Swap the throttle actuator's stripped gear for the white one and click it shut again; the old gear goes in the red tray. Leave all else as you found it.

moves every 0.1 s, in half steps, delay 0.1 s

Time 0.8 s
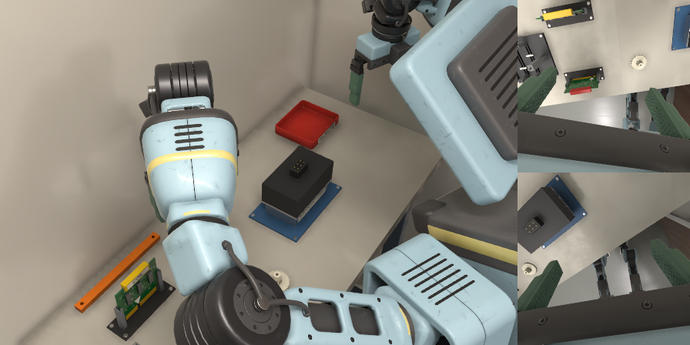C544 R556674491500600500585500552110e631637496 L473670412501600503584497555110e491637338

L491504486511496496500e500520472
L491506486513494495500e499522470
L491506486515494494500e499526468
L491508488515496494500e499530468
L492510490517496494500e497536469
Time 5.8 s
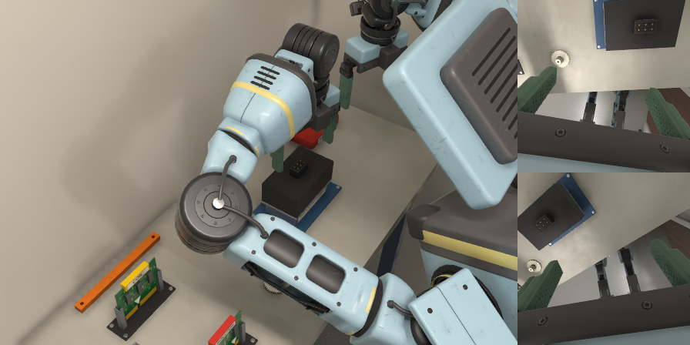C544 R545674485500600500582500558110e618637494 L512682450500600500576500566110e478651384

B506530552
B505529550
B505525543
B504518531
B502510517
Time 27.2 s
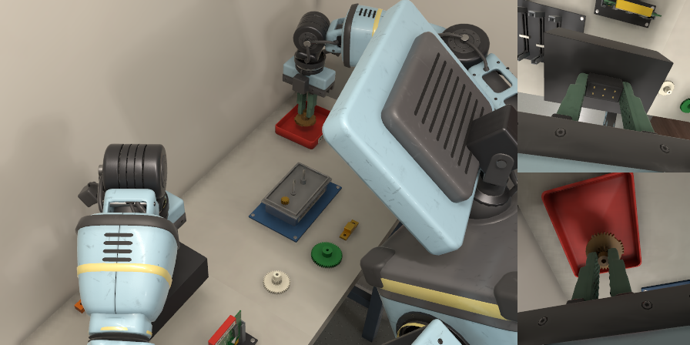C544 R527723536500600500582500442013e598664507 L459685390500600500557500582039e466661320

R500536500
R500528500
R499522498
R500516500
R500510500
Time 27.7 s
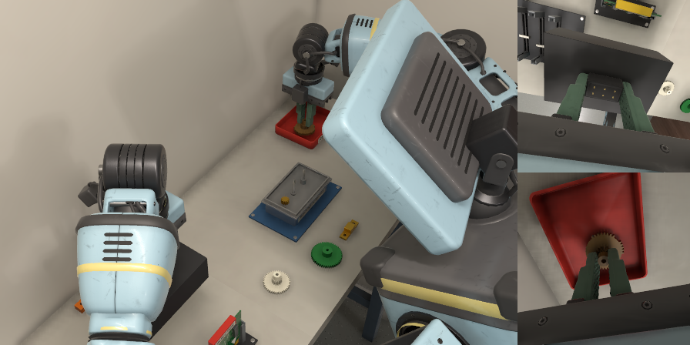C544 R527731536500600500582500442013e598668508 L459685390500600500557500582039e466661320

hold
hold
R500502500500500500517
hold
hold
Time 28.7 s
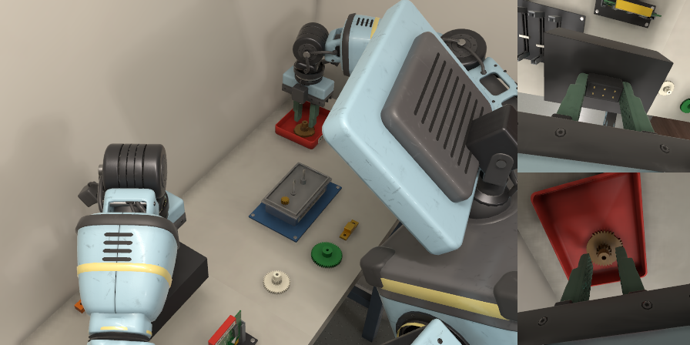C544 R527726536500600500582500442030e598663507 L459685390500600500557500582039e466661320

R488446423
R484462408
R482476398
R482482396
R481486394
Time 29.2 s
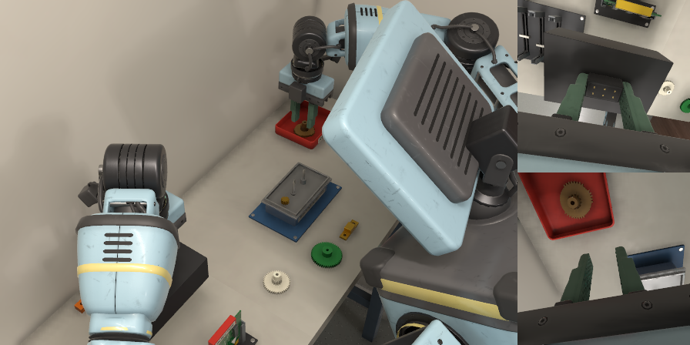C544 R523715513500600501582500442030e599655505 L459685390500600500557500582039e466661320

R482492396e480476482
R482494396e474476478
R482496396e469480475
R481498394e467486474
R482500396e463486471
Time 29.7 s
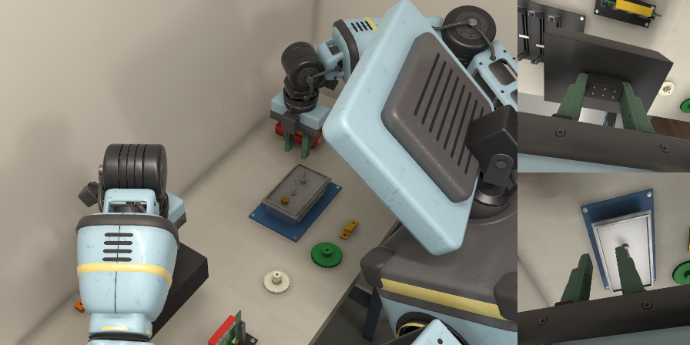C544 R518713485500600501582500442030e591649499 L459685390500600500557500582039e466661320

R482502396e459486466
R481502394e457484461
R481504394
R482508396
R482512396498498501500
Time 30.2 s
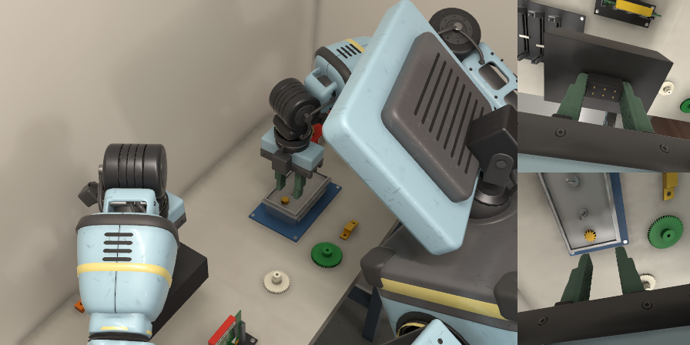C544 R513714457500600501582500442030e579646488 L459685390500600500557500582039e466661320

R482516396
R483524399
R482532402e449508440
R484540418
R489544444
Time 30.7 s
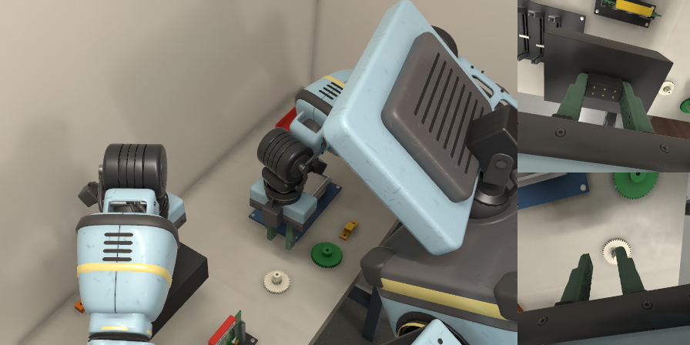C544 R508720430500600500582500443030e566648473 L459685390500600500557500582039e466661320

R496534472
R500518489
hold
hold
hold
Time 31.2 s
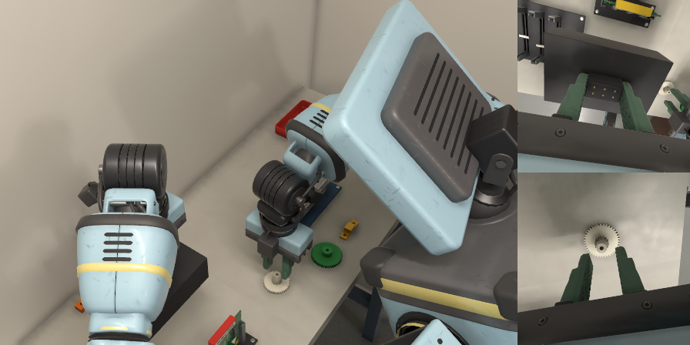C544 R507726424500600500582500443030e564650471 L459685390500600500557500582039e466661320

R500514504
R501526508
R502532506
R501528502
R500518500
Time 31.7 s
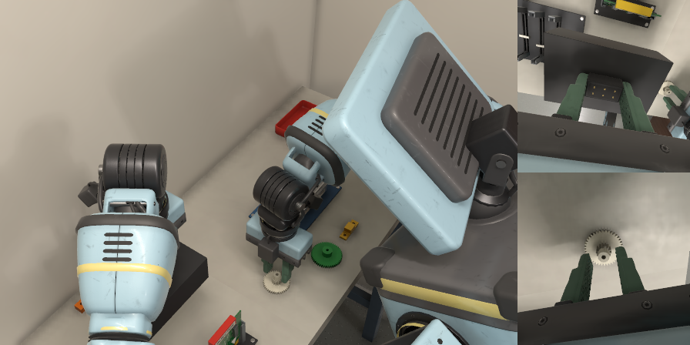C544 R507732425500600500582500443030e563653472 L459685390500600500557500582039e466661320

hold
hold
R500498500500500500470
hold
hold
hold
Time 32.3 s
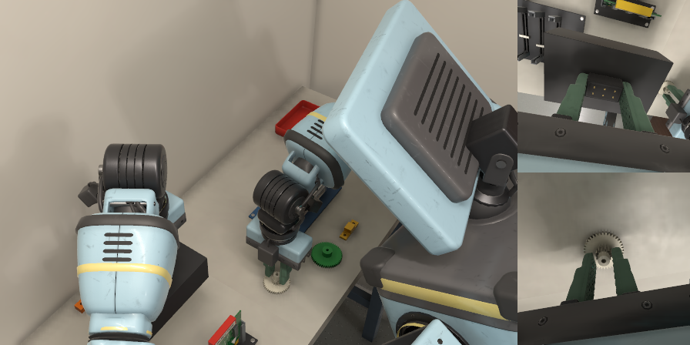C544 R507733425500600500582500443013e563654472 L459685390500600500557500582039e466661320

hold
hold
R500472500
R501444504
R506432528
R511438551e534466528
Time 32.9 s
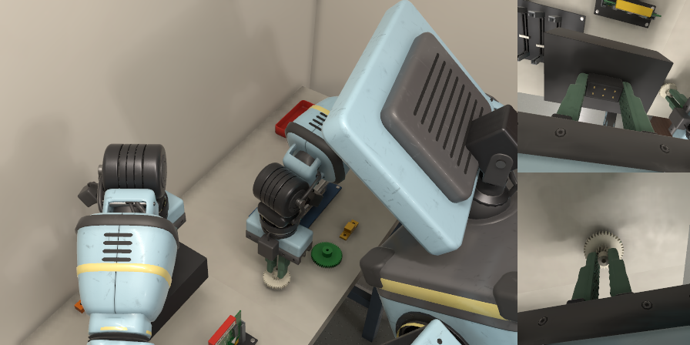C544 R507725426500600500582500443012e566649474 L459685390500600500557500582039e466661320

R513450574500498500500
R517464585
R519472589
R518472592500498500500
R518472592
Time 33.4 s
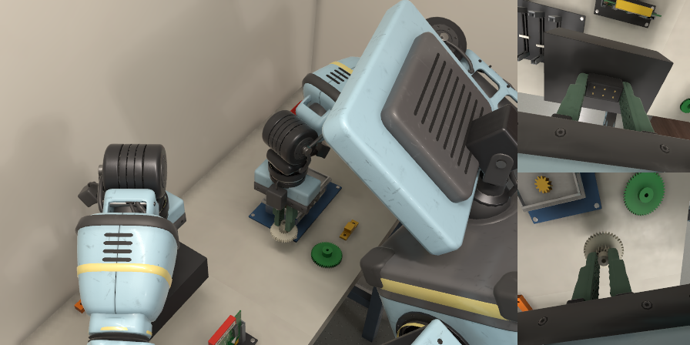C544 R511713447499600500583500444012e578645487 L459685390500600500557500582039e466661320

R517474590502498499500
R517478590502498499500e542496531
R516484588e541498529
R513500568500498500500
R509516541
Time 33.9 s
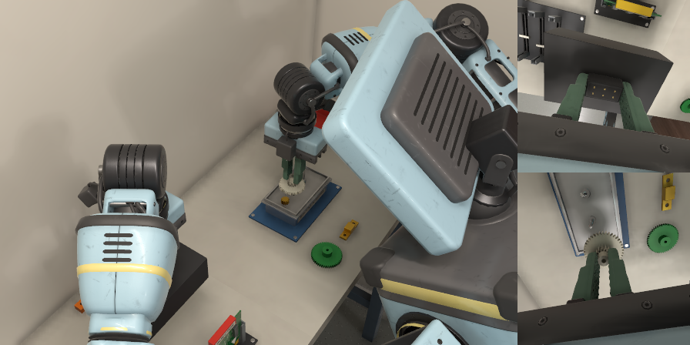C544 R516708471499600500584500445012e589646496 L459685390500600500557500582039e466661320

R503514520
R500506506
R500500500
hold
R500500500
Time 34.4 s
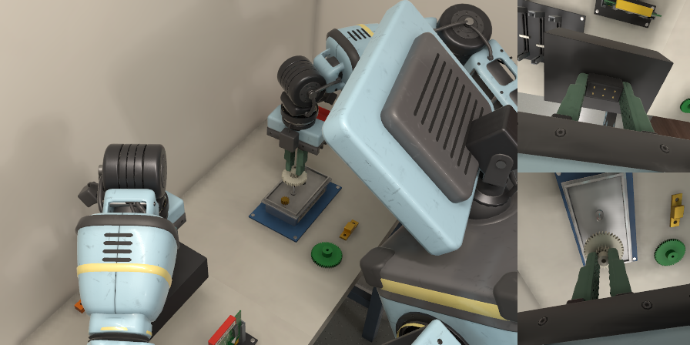C544 R517710475500600500584500446012e590647497 L459685390500600500557500582039e466661320

R500504500
R502510499
R502520499
R500526500
R500518500
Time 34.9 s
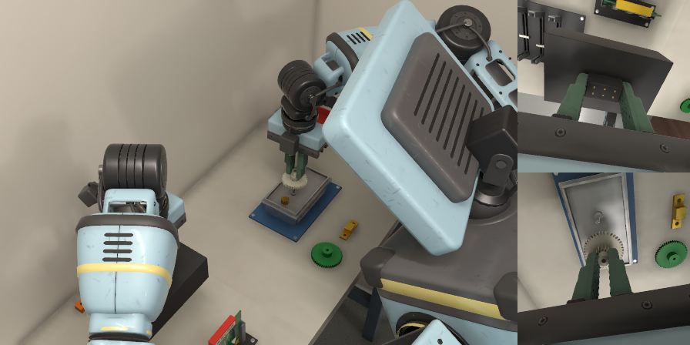C544 R517714475500600500584500446012e590649498 L459685390500600500557500582039e466661320

hold
hold
R500518500
R500534500
R500536500
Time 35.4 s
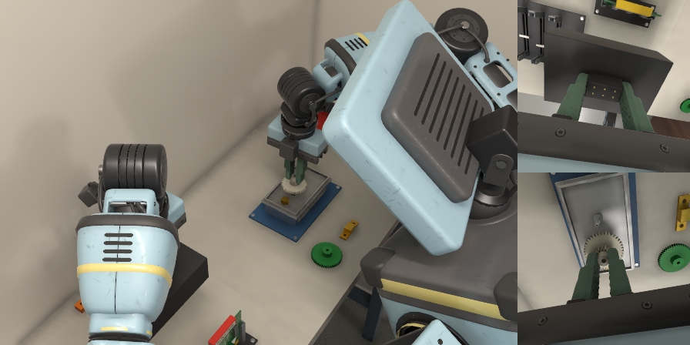C544 R517718474500600500584500446012e589651498 L459685390500600500557500582039e466661320

R500524500
hold
hold
R500502500500500500517
hold
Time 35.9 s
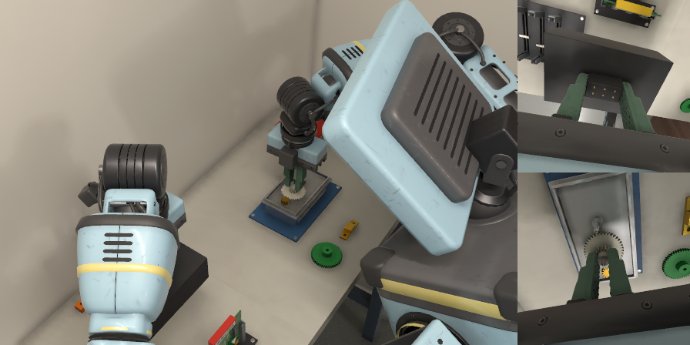C544 R517721475500600500584500446017e589652499 L459685390500600500557500582039e466661320

hold
hold
R500496500
R500470500
R502448495500500500506
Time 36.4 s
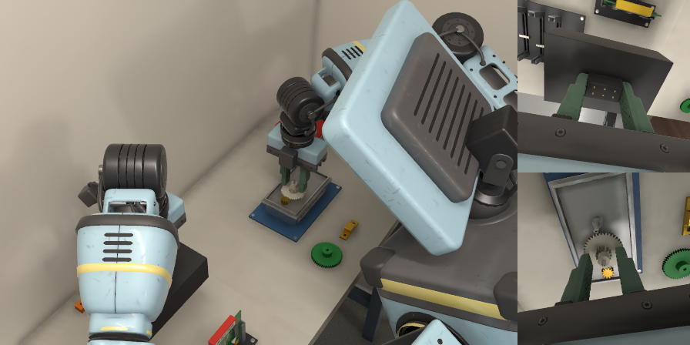C544 R517719475500600500584500446029e589651498 L459685390500600500557500582039e466661320

R513452472e508464488
R527474447500502500500
R533502430
R535522424499504498500
R535530423
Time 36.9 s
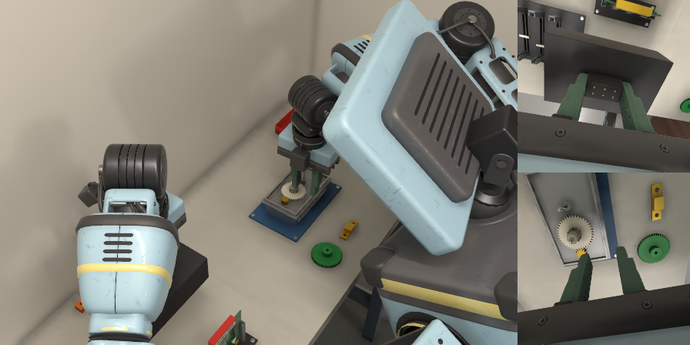C544 R524715460500600500583500445035e590645496 L459685390500600500557500582039e466661320

R535532423500502500500
R534536427500502500500e481494484
R531540435e478496481
R522542455
R512540476
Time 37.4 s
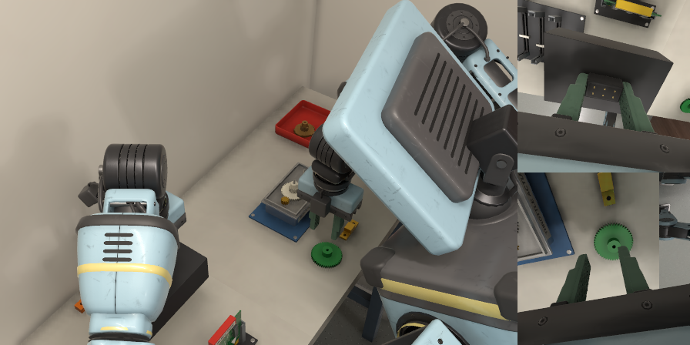C544 R532725443500600501582500443035e585645492 L459686390500600500557500582039e466661320

R505524490
hold
hold
hold
R500514500
R500528500
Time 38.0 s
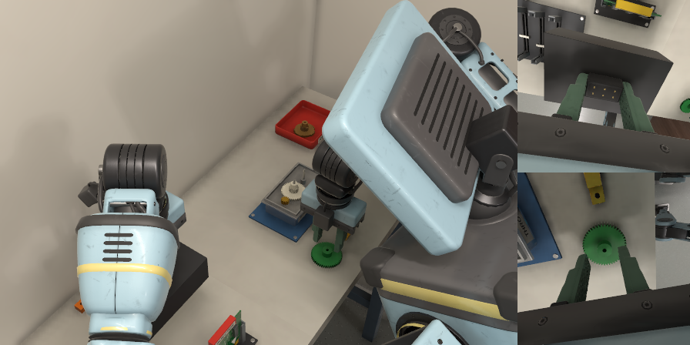C544 R532729442500600500582500443035e583647492 L459685390500600500557500582039e466661320

R502534499
R502528499
R502516499
hold
R500500500
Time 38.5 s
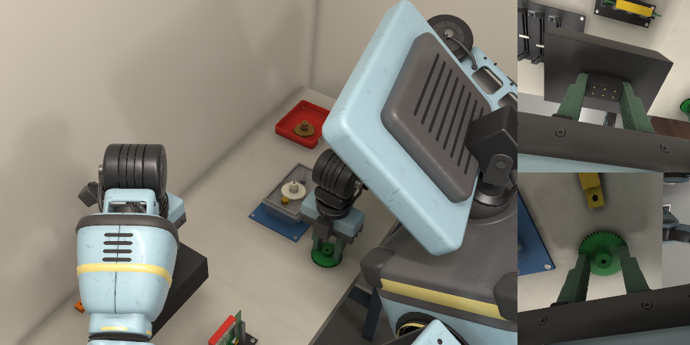C544 R532735441500600500582500443035e581650492 L459685390500600500557500582039e466661320

R500500500500502500464
hold
hold
hold
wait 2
R500472500
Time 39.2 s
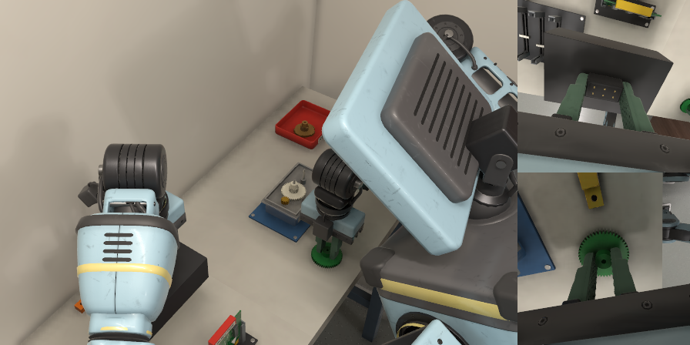C544 R532735441500600500582500443019e581650492 L459685390500600500557500582039e466661320

R499442503
R493424522e532464505
R489424545e538470511
R483434568e542484520
R480450587e539498524
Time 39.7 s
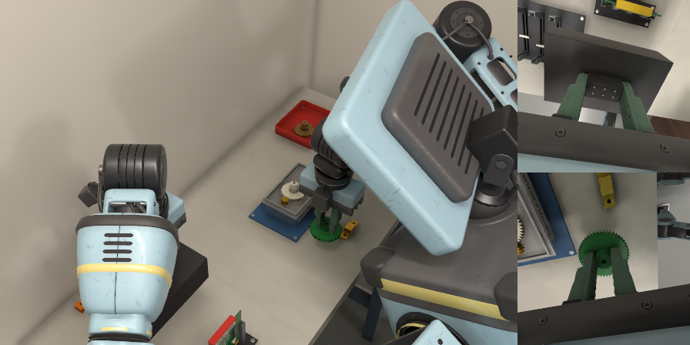C544 R530717450500600500582500443019e590643495 L459685390500600500557500582039e466661320

R478462594e532504522
R477470597e527508520
R475478597e520512518
R476488595e512516515
R482504575
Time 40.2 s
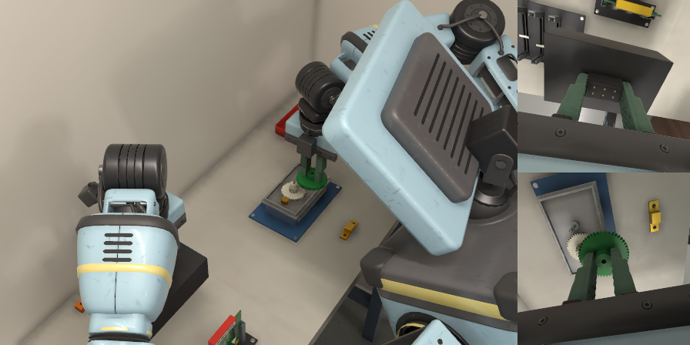C544 R524710476500600500582500443019e596646500 L459685390500600500557500582039e466661320

R489520549
R494514524
hold
hold
R501500497500502500500
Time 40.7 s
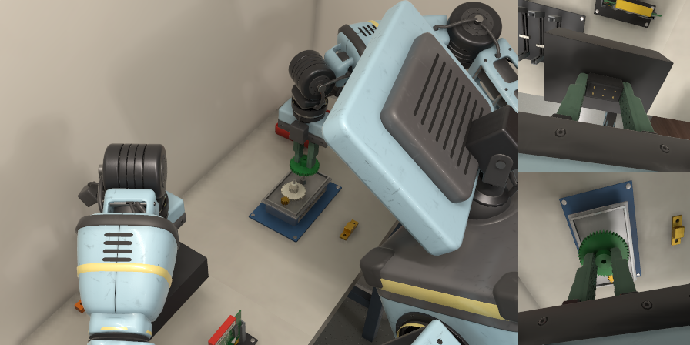C544 R523712483500600500582500443019e596648501 L459685390500600500557500582039e466661320

hold
R500500500
R500502500
R500506500500498500500
R500510500500494500500
R500518500
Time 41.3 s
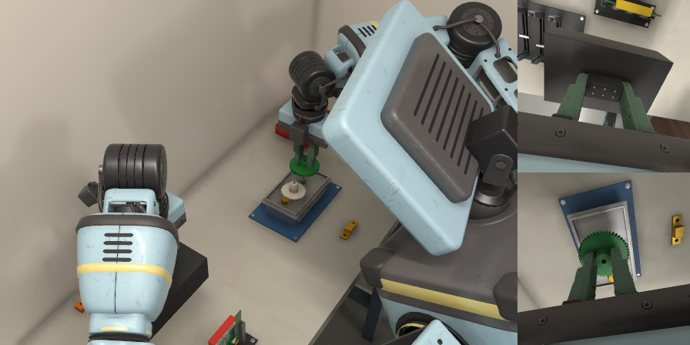C544 R523713482500600500582500443019e596649501 L459685390500600500557500582039e466661320

R500524500
R500516500
R500506500
hold
hold
R500512500
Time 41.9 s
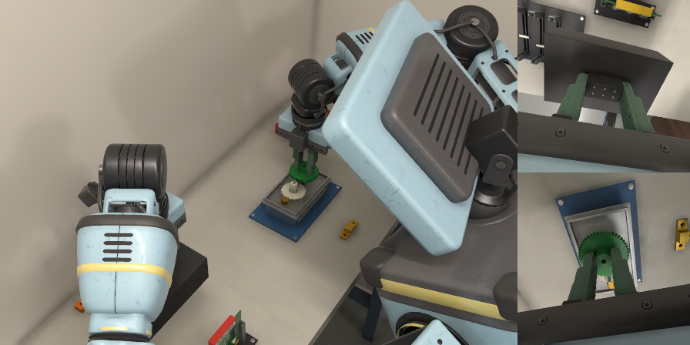C544 R523717482500600500583500444019e596651502 L459685390500600500557500582039e466661320

R500522500
R500524500
R500516500
R500508500
hold
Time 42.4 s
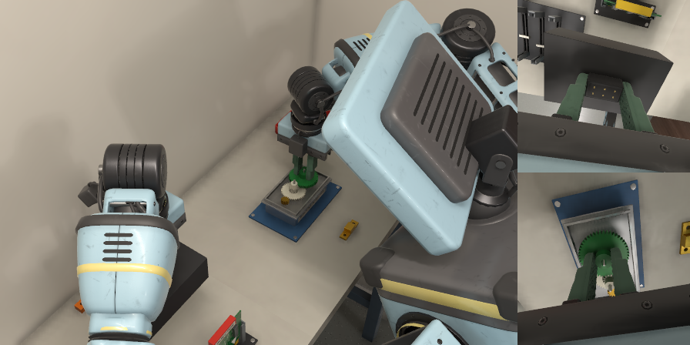C544 R522722482500600500583500444019e595653503 L459685390500600500557500582039e466661320

R500502500
hold
R500502500500500500517
hold
hold
hold
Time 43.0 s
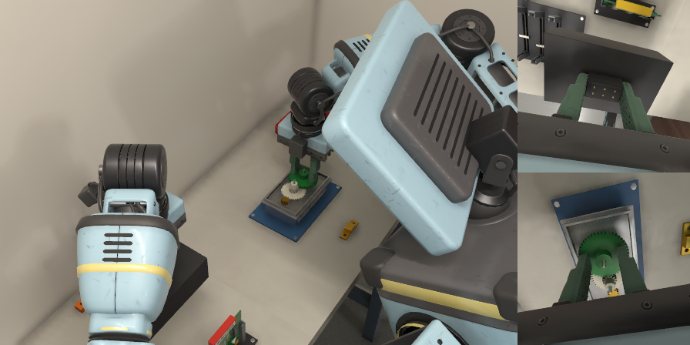C544 R522722483500600500583500444036e595653503 L459685390500600500557500582039e466661320

R500494500
R500470500
R505448496500500500496e510470492
R526456473
R551482448
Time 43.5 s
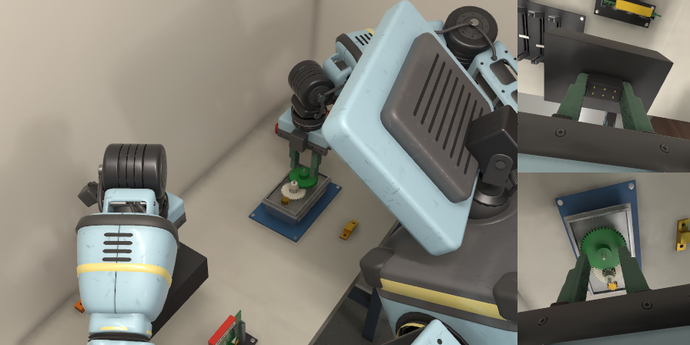C544 R523715482500600500583500444032e598648502 L458685390500600500557500582039e466661320

R564512433500502500500
R567532429e524490506
R567546429e514494503
R563550435e505502502
R544552453e497510503
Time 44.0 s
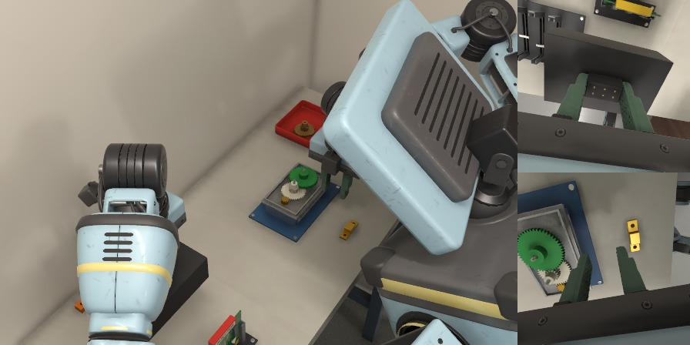C544 R541721464500600500583500443032e603646503 L459685390500600500557500582039e466661320

R526548473
R510532488
hold
R500500500500502500500
hold
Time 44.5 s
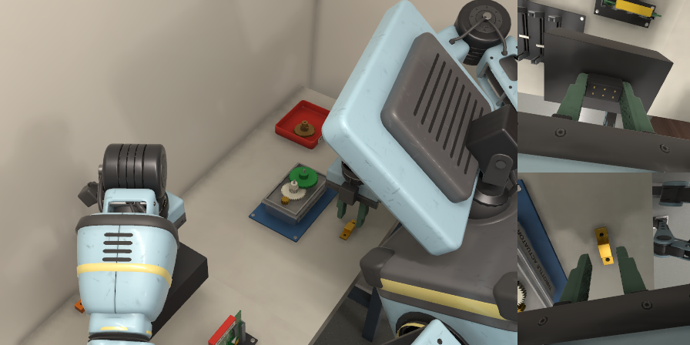C544 R545729458500600500582500443032e601648504 L459685390500600500557500582039e466661320

hold
R500516500
R500532500
R502538499
R501532497
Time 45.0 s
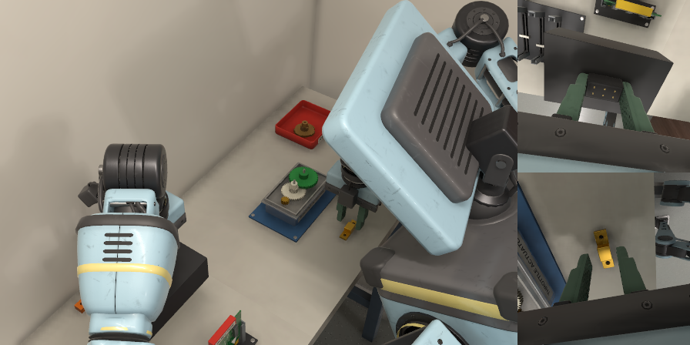C544 R545734458500600500582500443032e600651504 L459685390500600500557500582039e466661320

R501520497
hold
hold
R500500500500500500468
hold
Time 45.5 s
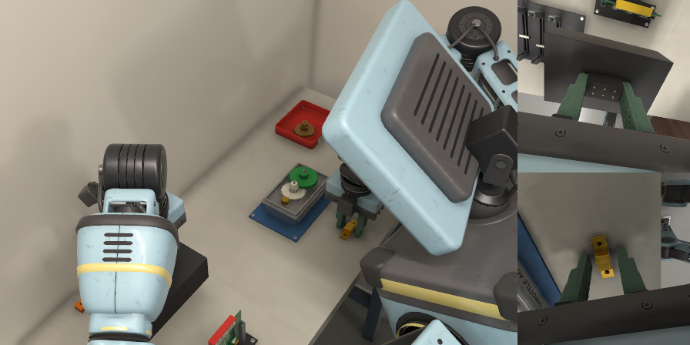C544 R546737458500600500582500443032e599652504 L459685390500600500557500582039e466661320

hold
hold
hold
hold
R500470500
R497440503e519466495
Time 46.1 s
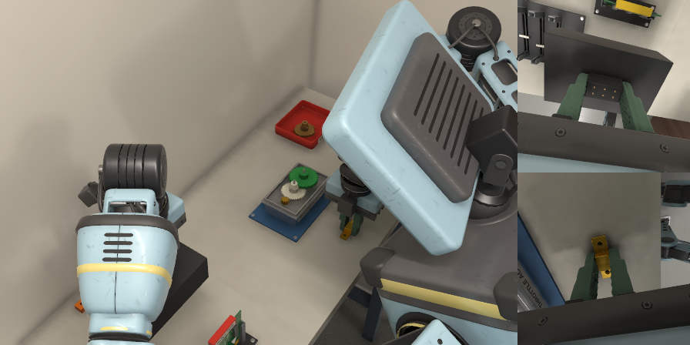C544 R546737458500600500582500443015e600651504 L459685390500600500557500582039e466661320

R480424516e518464491
R460422530e510474492
R441434546e496484491
R428448557
R421458562
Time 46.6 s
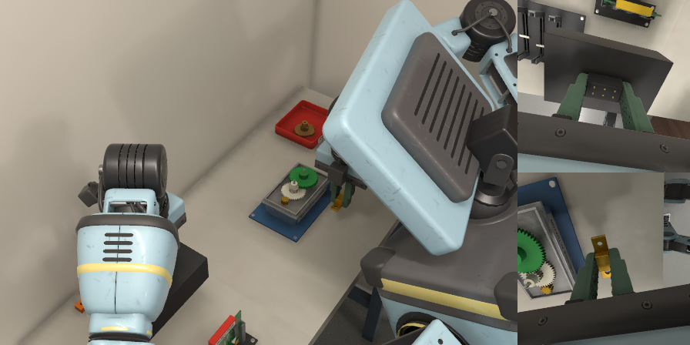C544 R536718466500600500582500443015e600645502 L459685390500600500557500582039e466661320

R423468561
R439492549
R459512533501502502500
R479514517
hold
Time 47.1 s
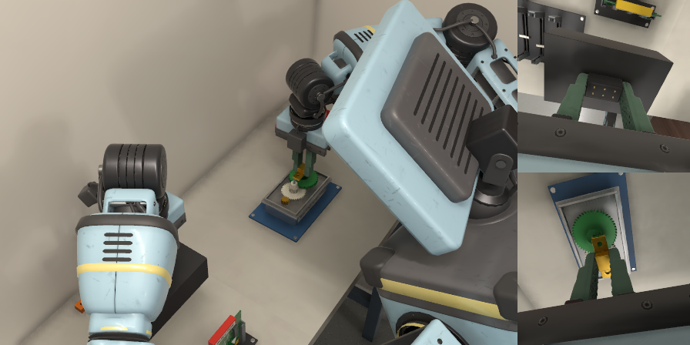C544 R520715478500600500582500442015e593649500 L458685390500600500557500582039e466661320

hold
hold
R502506499
R500512500
R500520500
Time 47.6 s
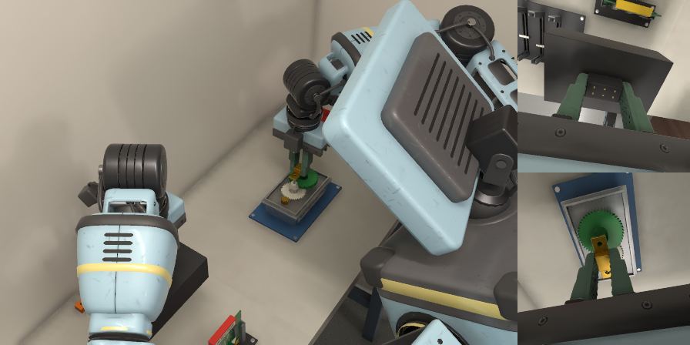C544 R520715479500600500582500442015e593650500 L459685390500600500557500582039e466661320

R500524500
R502516499e497500499
hold
R500502500
hold
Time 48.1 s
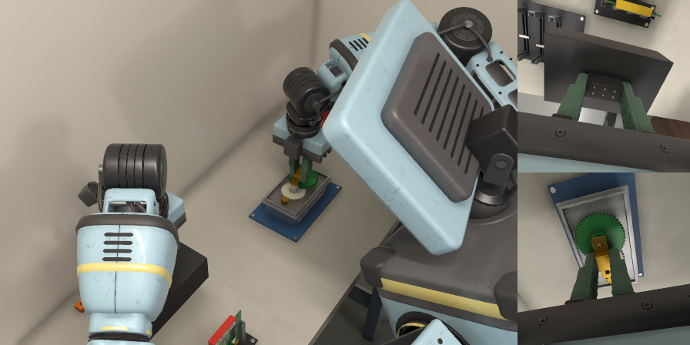C544 R520719478500600500582500442015e592650500 L459685390500600500557500582039e466661320

R500502500500500500517
hold
hold
hold
R500494500 L503500503
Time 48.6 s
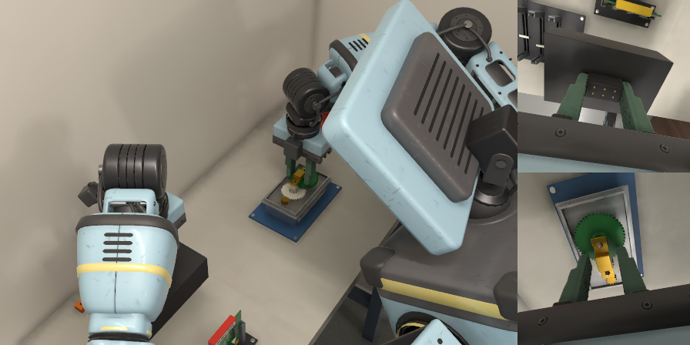C544 R520719478500600500582500442032e592651500 L459685390500600500557500582039e466661320

R501468502 L516502524
R503438507 L534504549
R515424533 L550504571
R530430561 L559506582e494480573
R541444585 L565506591e498474580
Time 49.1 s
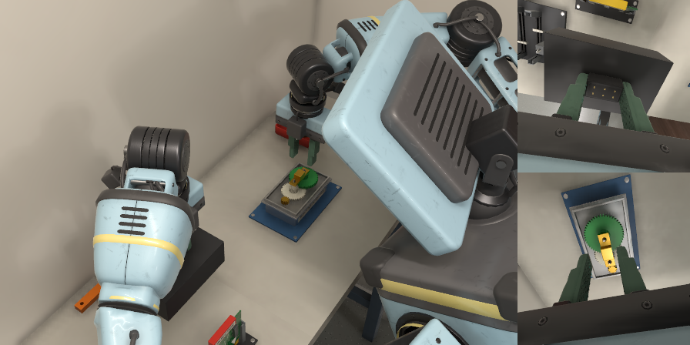C544 R523705485500600500581500442032e598646501 L468687404500600500557500582039e464658332

R546462594 L563506592e502476585
R548470599 L562506590e506480590
R548474597 L561508588499500498500e511484592
R548476599 L561508588e518484592
R547478596 L564508589
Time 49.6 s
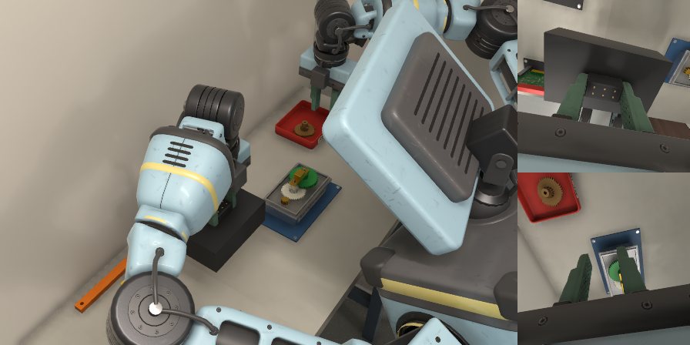C544 R536696511500600499582500442032e613646506 L485689429500600499557501582039e466653356

R539482579 L564506589
R528486558502500499500e516496503 L562506590
R513492529e506496500 L559506589
R504496509e502498499 L562508590
L561510588
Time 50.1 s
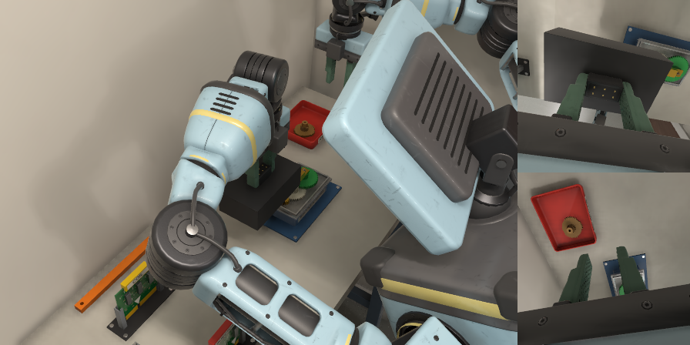C544 R542693524500600500582500442032e617647508 L502691453500600499557501582039e477651382

L562512590
L561518588e565506580
L557526583e566508573
L542534559
L524540536
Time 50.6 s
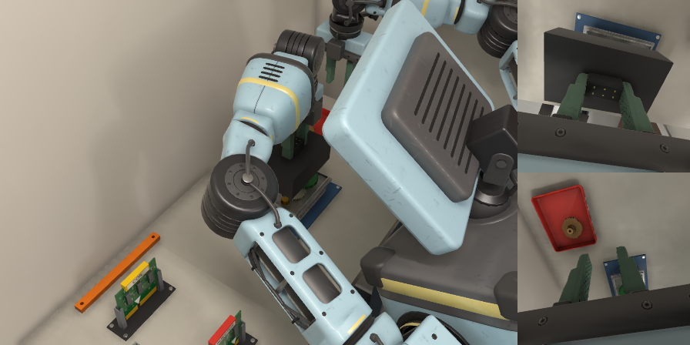C544 R542693524500600500582500442032e617647508 L517697475500600499557501582039e493653402

L508528516
hold
hold
hold
L500530500
L500558500
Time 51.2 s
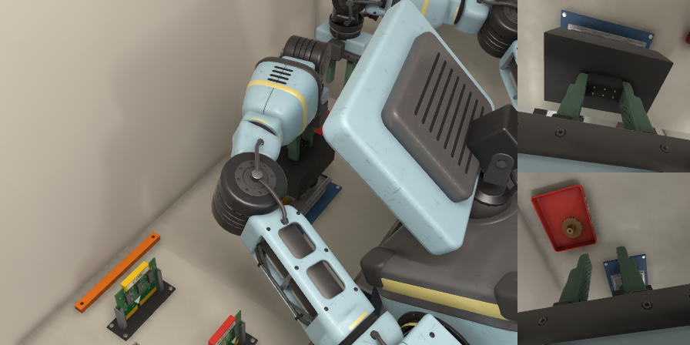C544 R542693524500600500582500442032e617647508 L518701477500600500557500582039e493657404

L499560498
L500544500
L500532500e496512500
L502528499e497506499
L500524500
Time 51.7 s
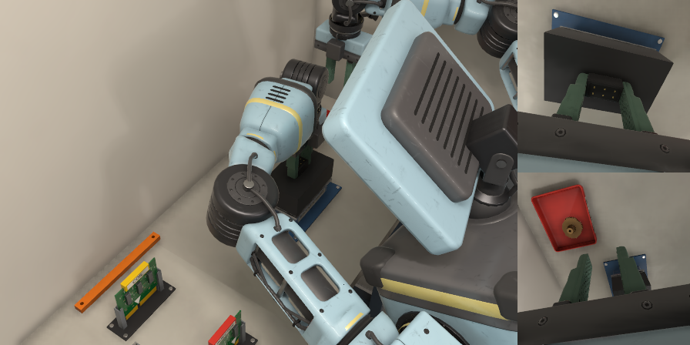C544 R542693524500600500582500442032e617647508 L518714477500600500557500582039e492662404

L500532500
L500534500
L500532500
L500520500
L500508500
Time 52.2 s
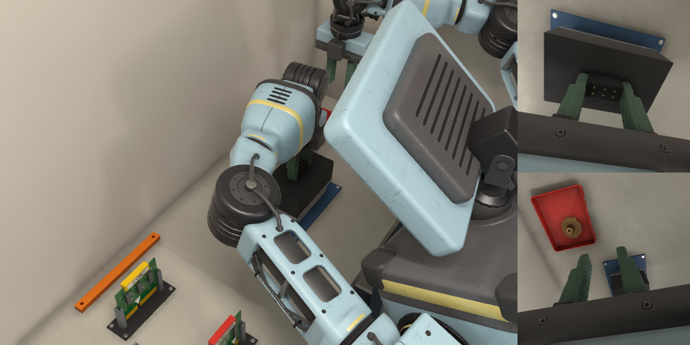C544 R542693524500600500582500442032e617647508 L518714477499600500557500582039e492662405

L499502498
L499496498
hold
hold
L500498500499500498531
L500496500
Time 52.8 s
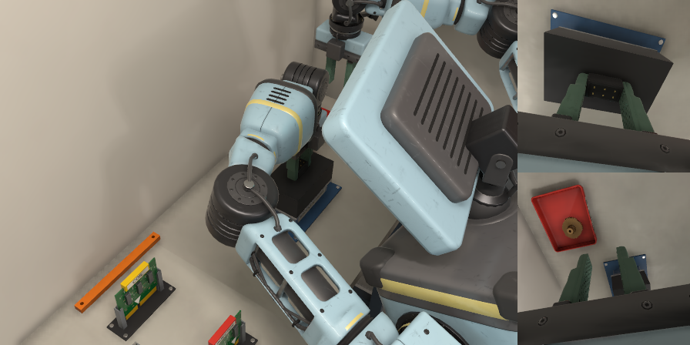C544 R542693524500600500582500442032e617647508 L518714477499600500557500582039e491662404

L500472500
L503444497
L518422487
L534418476e514448492
L539432472
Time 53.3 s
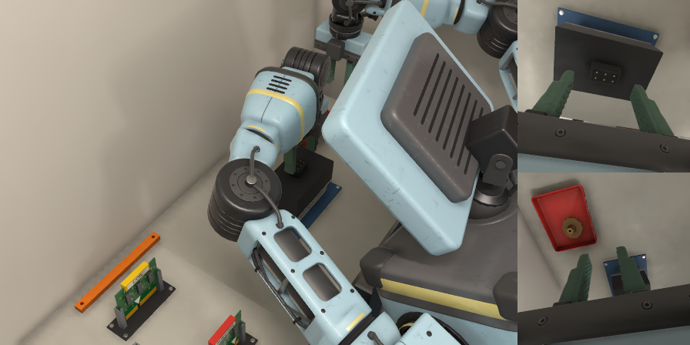C544 R542693524500600500582500442032e617647508 L521701475500600500557500582070e493654403

L534456476
L518480487
L507494495
hold
L500500500
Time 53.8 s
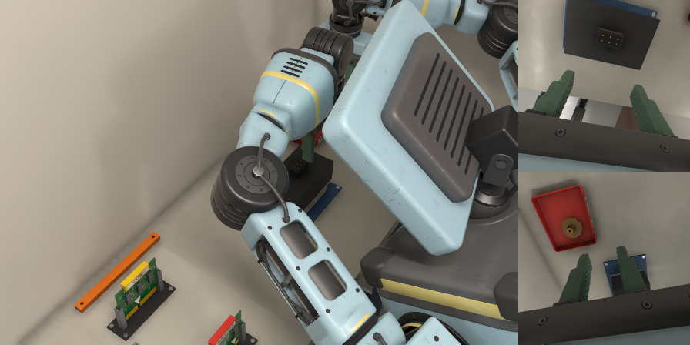C544 R542693524500600500582500442032e617647508 L527693471500600500557500582070e494650402

hold
hold
hold
hold
hold
